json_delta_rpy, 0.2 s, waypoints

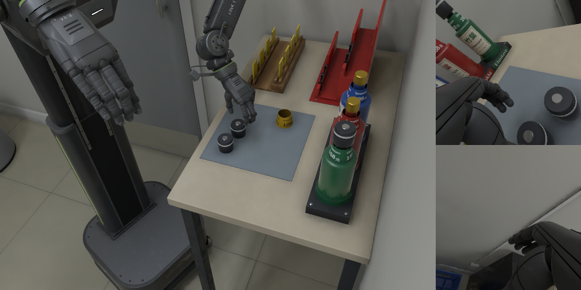R 563 -174 490, 0 0 -100, 100 0 0, 81, tips 13 -10 103, 18 89 104, 3 90 105, -11 90 102, -24 88 86. L 407 225 75, 1 0 -100, -100 6 -1, 52, tips 12 -7 104, 20 -71 105, 5 -72 105, -8 -34 55, -18 -32 49. Base. Camera 984 -358 823, -53 45 -72, 71 69 -9

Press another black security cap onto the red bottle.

{"right": {"position": {"x": 0.3, "y": -0.1, "z": -0.2}}, "left": {"position": {"x": -8.7, "y": 0.1, "z": -7.5}, "rotation": {"roll": 0.0, "pitch": 0.1, "yaw": 0.0}, "thumb": {"thumb_x": 0.0, "thumb_y": -0.2, "thumb_z": 0.4}, "index": {"index_x": 0.0, "index_y": -0.2, "index_z": 0.0}, "ring": {"ring_x": 0.0, "ring_y": 0.0, "ring_z": -0.5}, "little": {"little_x": 0.2, "little_y": 0.0, "little_z": 0.0}}}
